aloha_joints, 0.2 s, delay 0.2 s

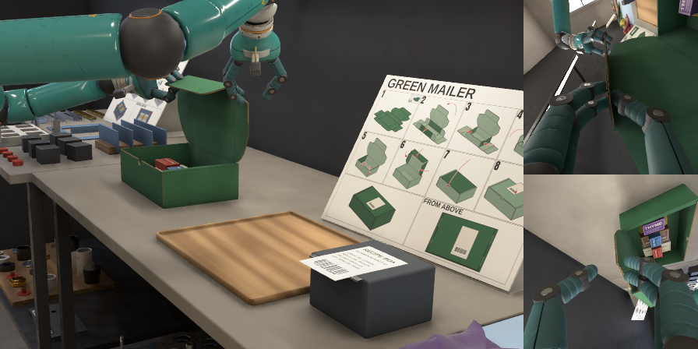R joints 89 62 -52 77 103 -77 -118, 612 -182 226, 26 48 -83, -89 46 -2, 34, tips 0 -26 146, 12 25 147, -12 25 147. L joints 49 46 -18 86 134 -50 -94, 579 110 223, 29 -96 5, 39 6 -92, 0, tips 0 7 144, 12 -10 147, -12 -6 146. Torso joints 466. Base. Camera -77 -1351 385, 50 83 -23, 86 -52 1
[0.848, 0.811, -0.323, 1.501, 2.334, -0.868, -1.634, 0.00, 0.000, 0.007, 0.144, 0.012, -0.010, 0.147, -0.012, -0.006, 0.146, 1.552, 1.082, -0.900, 1.352, 1.799, -1.339, -2.055, 0.27, 0.000, -0.026, 0.146, 0.012, 0.025, 0.147, -0.012, 0.025, 0.147, 0.466, 0.000, 0.000, 0.000]

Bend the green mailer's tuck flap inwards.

[0.832, 0.746, -0.272, 1.446, 2.324, -0.935, -1.808, 0.01, 0.000, 0.009, 0.145, 0.012, -0.013, 0.147, -0.012, -0.008, 0.146, 1.553, 1.081, -0.900, 1.351, 1.799, -1.339, -2.055, 0.27, 0.000, -0.026, 0.146, 0.012, 0.024, 0.147, -0.012, 0.025, 0.147, 0.466, 0.000, 0.000, 0.000]
